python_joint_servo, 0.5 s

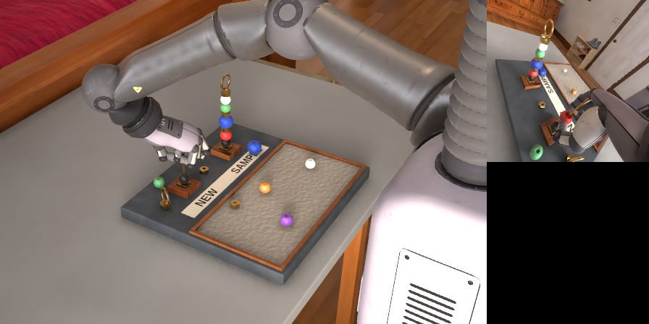R joints 108 13 37 61 119 99 6, 535 -203 76, 14 -25 -96, -87 -50 0, 8, tips 14 24 91, 15 51 92, 6 38 54, -9 36 48. Torso joints 625. Base. Camera -45 527 713, 44 -70 -57, -84 -54 1
arm.servo_j([1.887, 0.227, 0.654, 1.057, 2.078, 1.732, 0.103])
arm.gripper.move(0.008)
arm.move_thumb(0.014, 0.024, 0.091)
arm.move_index(0.015, 0.051, 0.092)
arm.move_middle(0.006, 0.038, 0.054)
arm.move_ring(-0.009, 0.036, 0.048)
torso.move(0.625)
base.move(0.000, 0.000, 0.000)

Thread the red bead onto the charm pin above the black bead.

arm.servo_j([1.833, 0.218, 0.649, 1.035, 2.067, 1.693, 0.112])
arm.gripper.move(0.000)
arm.move_thumb(0.014, 0.027, 0.089)
arm.move_index(0.015, 0.046, 0.090)
arm.move_ring(-0.009, 0.035, 0.048)
